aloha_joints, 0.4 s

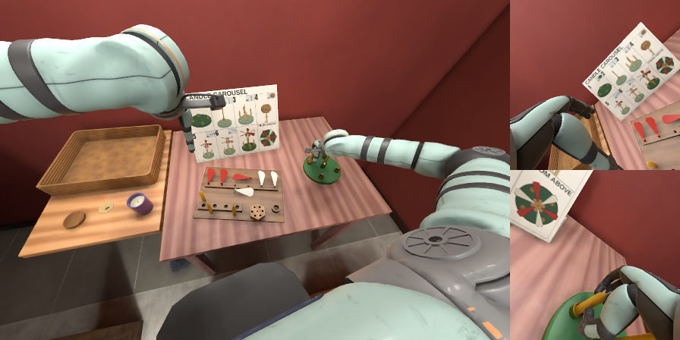R joints 36 80 -53 99 54 -58 96, 498 -459 57, 2 4 -100, 87 -50 0, 13, tips 14 22 91, 15 57 91, 5 37 63. L joints 106 41 -72 110 105 -112 128, 467 -2 335, 0 0 -100, -100 0 0, 81, tips 13 10 103, 18 -89 104, 3 -90 105. Torso joints 248. Camera 130 -30 606, 55 -24 -80, -35 -94 4
[1.852, 0.715, -1.253, 1.928, 1.837, -1.951, 2.241, 1.00, 0.013, 0.010, 0.103, 0.018, -0.089, 0.104, 0.003, -0.090, 0.105, 0.624, 1.401, -0.929, 1.719, 0.940, -1.004, 1.675, 0.16, 0.014, 0.022, 0.091, 0.015, 0.057, 0.091, 0.005, 0.037, 0.063, 0.248]

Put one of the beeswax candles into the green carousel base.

[1.852, 0.715, -1.253, 1.928, 1.837, -1.951, 2.241, 1.00, 0.013, 0.010, 0.103, 0.018, -0.089, 0.104, 0.003, -0.090, 0.105, 0.669, 1.455, -0.915, 1.792, 1.028, -1.114, 1.682, 0.16, 0.014, 0.021, 0.091, 0.015, 0.057, 0.091, 0.005, 0.037, 0.063, 0.248]
